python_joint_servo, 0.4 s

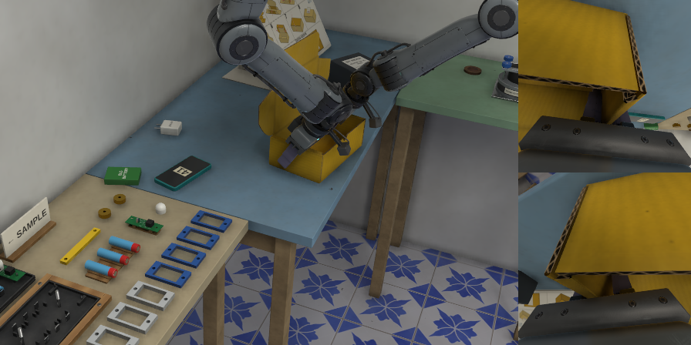R joints -18 9 -27 75 14 -26 -3, 325 -168 29, 52 2 -85, -32 93 -17, 24. L joints 18 10 -107 66 23 -70 105, 244 43 33, 45 22 -87, -36 93 4, 15. Torso joints 774. Base. Camera -846 955 913, 67 -51 -54, -58 -81 4
right.servo_j([-0.309, 0.163, -0.466, 1.311, 0.249, -0.449, -0.049])
right.gripper.move(0.024)
left.servo_j([0.322, 0.167, -1.864, 1.156, 0.397, -1.226, 1.830])
left.gripper.move(0.015)
torso.move(0.774)
base.move(0.000, 0.000, 0.000)

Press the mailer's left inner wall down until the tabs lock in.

right.servo_j([-0.309, 0.166, -0.464, 1.301, 0.248, -0.433, -0.046])
left.servo_j([0.293, 0.099, -1.799, 1.057, 0.338, -1.293, 1.800])
left.gripper.move(0.010)
torso.move(0.773)
